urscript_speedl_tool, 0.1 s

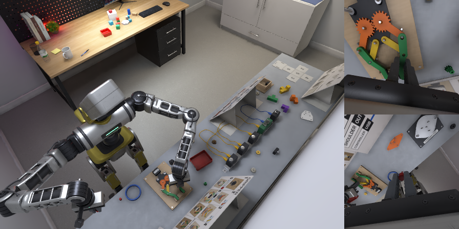R -359 955 273, 0 100 0, -98 0 -20, 12. L -16 1246 485, 0 100 0, 97 0 23, 12. Base. Camera 1303, -4 78 63, 100 5 0

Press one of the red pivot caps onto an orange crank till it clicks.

speedl(in_tool([0.000, 0.000, 0.000, 0.00, 0.00, 0.00]), a=5) # right
rq_move(255) # right
speedl(in_tool([0.004, 0.003, 0.021, 0.00, 0.00, 0.00]), a=5) # left
rq_move(254) # left
set_base([0.000, 0.000, 0.00])
